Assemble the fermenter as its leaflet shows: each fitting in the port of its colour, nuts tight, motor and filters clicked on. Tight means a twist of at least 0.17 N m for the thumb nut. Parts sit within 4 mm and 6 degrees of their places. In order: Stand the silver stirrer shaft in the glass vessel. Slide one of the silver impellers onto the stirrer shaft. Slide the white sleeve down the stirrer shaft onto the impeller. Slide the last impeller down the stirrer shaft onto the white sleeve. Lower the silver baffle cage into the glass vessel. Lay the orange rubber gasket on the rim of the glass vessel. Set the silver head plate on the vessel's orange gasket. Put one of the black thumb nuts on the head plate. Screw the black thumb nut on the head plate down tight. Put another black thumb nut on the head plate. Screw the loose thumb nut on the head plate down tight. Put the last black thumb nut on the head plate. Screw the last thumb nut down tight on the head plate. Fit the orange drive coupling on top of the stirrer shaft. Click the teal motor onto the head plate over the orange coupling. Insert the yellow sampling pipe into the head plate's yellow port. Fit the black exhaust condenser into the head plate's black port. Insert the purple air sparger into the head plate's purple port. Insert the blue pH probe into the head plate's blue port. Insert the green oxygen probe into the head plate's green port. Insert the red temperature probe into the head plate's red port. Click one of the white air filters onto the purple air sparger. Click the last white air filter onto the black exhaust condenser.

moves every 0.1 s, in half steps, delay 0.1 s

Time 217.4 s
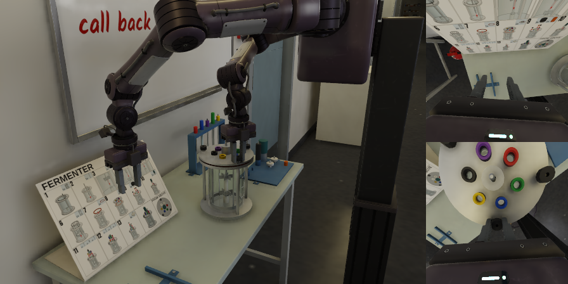C520 R517616524500600501594500535022e538520589 L436615474500600500566500575044e482502434

R504500501499608502500e500500500
R504500501499608502500e498496499
R504500501499608502500e502504501
R504500501499608502500e500502500
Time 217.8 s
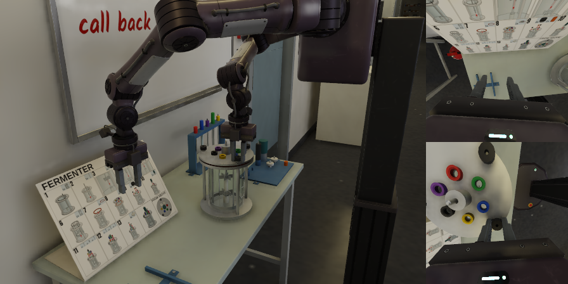C520 R517616524500600500589500454022e538520589 L436615474500600500566500575044e482502434

R504500501499608502500e498496499
R504500501499608502500e500500500
R504500501499608502500
R504500501499600502500
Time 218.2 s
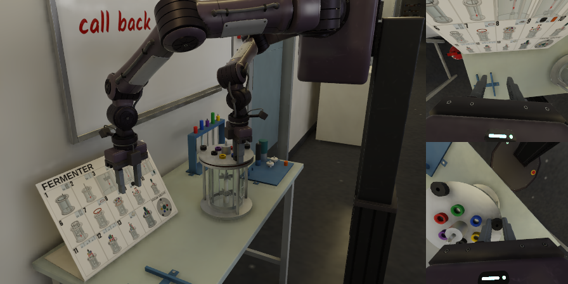C520 R517616524500600500526500403022e539521589 L436615474500600500567500575044e482502434

R503500502499562502500
hold
hold
R503500502500500500500
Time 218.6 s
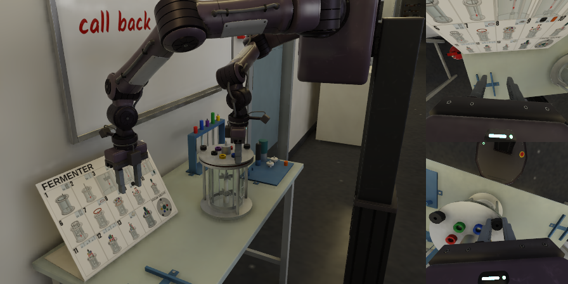C520 R517616524500600500488500401022e541525590 L436615474500600500566500575044e482502434

hold
hold
R503498502500500500500
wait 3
R503498502500498500511
hold
hold
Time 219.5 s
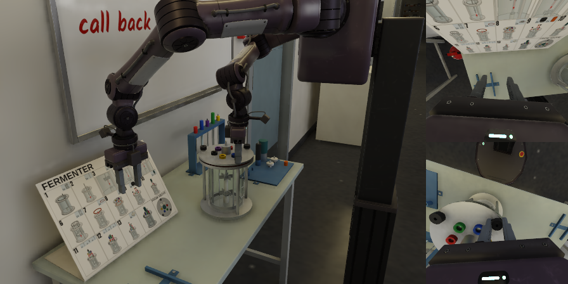C520 R517616524500600500487500401022e541525590 L436615474500600500567500575044e482502434

hold
hold
hold
hold
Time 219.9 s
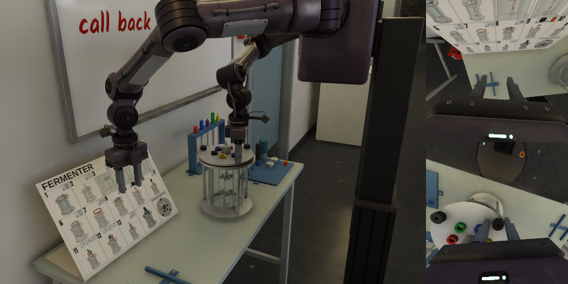C520 R517616525500600500488500401033e541525590 L436615475500600500567500575044e482502434

R503500499
hold
hold
R503498502499498502500
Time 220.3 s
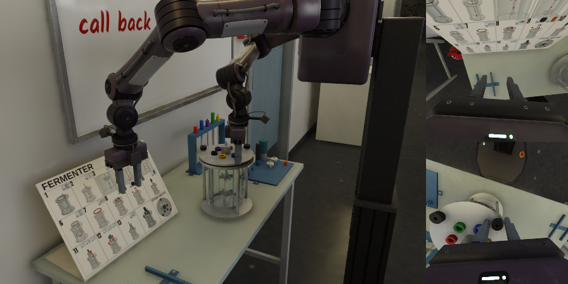C520 R517616524500600500488500401033e541525590 L436615474500600500566500575044e482502434

R502498501499468502500
R502498501500432500500
R503498499502414501500
R503500499500410500500e484470492
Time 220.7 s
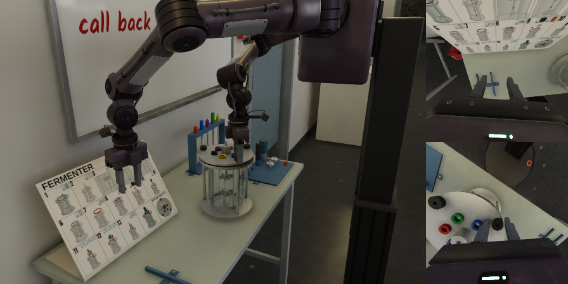C520 R517616524500600500522500403033e540523590 L436615474500600500566500575044e482502434

R503500502500410500500
R503498502500410500500
R504498501500408500500
R503498499500408500500e485468487
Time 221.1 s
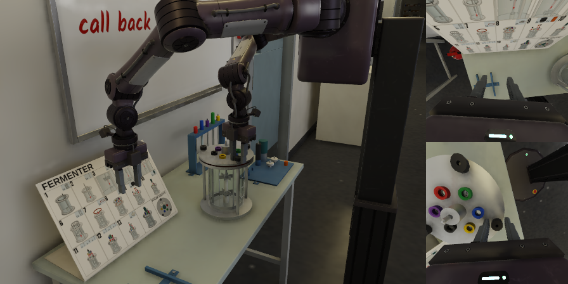C520 R517616524500600500580500440033e537517589 L436615474500600500566500575044e482502434

R504498501500410500500
R503498502502410501467
R502498501502410501500
R502498501500412500500e488468485
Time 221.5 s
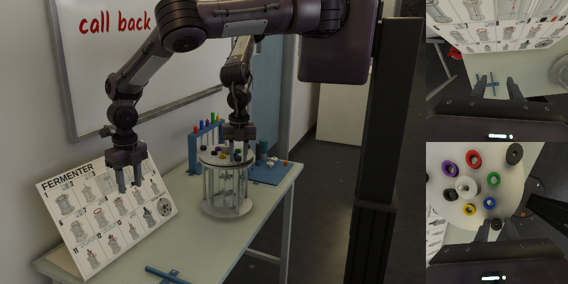C520 R517616524500600501600500506033e534511586 L436615474500600500566500575044e482502434

R503498499500440500500
R504500501500478500500
hold
hold
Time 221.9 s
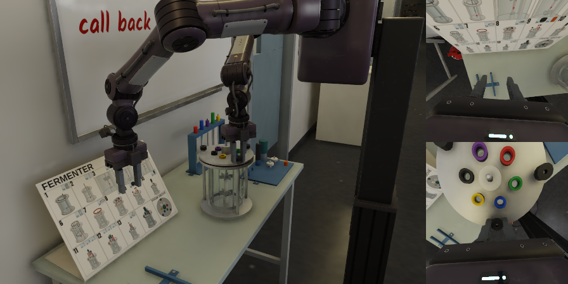C520 R517616524499600500592500540024e532506584 L436615474500600500567500575044e482502434

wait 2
R504500501500538500500
R504500501500578500500
R504500501498592499500e512530515
R504500501497592501500
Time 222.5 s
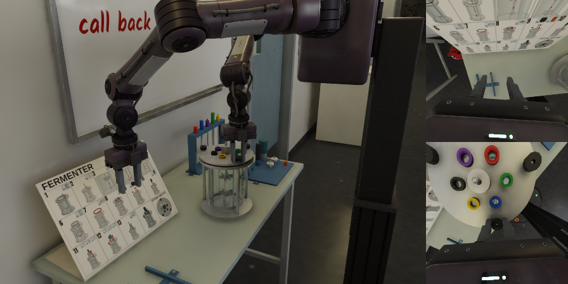C520 R517616524500600501599500512024e534509585 L436615474500600500566500575044e482502434

R504500501500592500500
R504500501500592500500
R504500501500592500500e512526508
R504500501500592500500
